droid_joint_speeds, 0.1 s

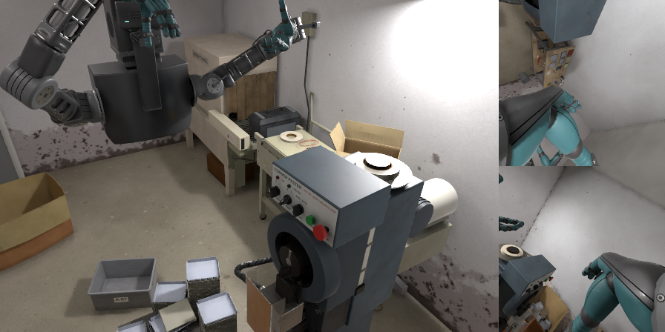R joints 121 21 -51 86 -107 103 -138, 458 -37 1893, 32 9 -94, 88 33 34, 96, tips 15 -12 123, 21 104 125, 4 106 125, -13 107 122. L joints 22 112 6 114 14 25 -71, 480 274 1907, 43 -57 70, -50 50 71, 96, tips 15 12 123, 21 -106 124, 4 -106 125, -13 -107 122. Torso joints 728. Base. Camera 1344 -285 2076, -75 41 -51, 48 88 0

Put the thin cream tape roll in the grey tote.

[-0.03, 0.02, 0.00, 0.06, 0.00, 0.00, 0.03, 0.00, 0.000, 0.000, 0.000, 0.000, 0.000, 0.000, 0.000, 0.000, 0.000, 0.000, 0.000, 0.000, -0.63, -0.12, 0.43, -0.12, 0.88, -1.07, 1.28, 0.00, 0.000, 0.000, 0.000, 0.000, 0.000, 0.000, 0.000, 0.000, 0.000, 0.000, 0.000, 0.000, 0.015, 0.000, 0.000, 0.00]
